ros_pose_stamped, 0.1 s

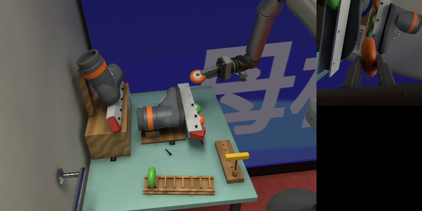R 509 -286 196, 98 13 -14, 10 32 94, 23. Base. Camera 750 792 833, -2 -81 -58, -99 8 -7
pose: {position: {x: 0.5088, y: -0.2861, z: 0.1960}, orientation: {x: 0.405, y: 0.638, z: 0.421, w: 0.501}}
gripper: {position: 0.0234}
base: {forward: 0.0000, left: 0.0000, turn_left: 0.000}

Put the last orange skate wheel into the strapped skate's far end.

pose: {position: {x: 0.4947, y: -0.3137, z: 0.1585}, orientation: {x: 0.469, y: 0.554, z: 0.466, w: 0.505}}
gripper: {position: 0.0000}
base: {forward: 0.0001, left: 0.0000, turn_left: 0.000}
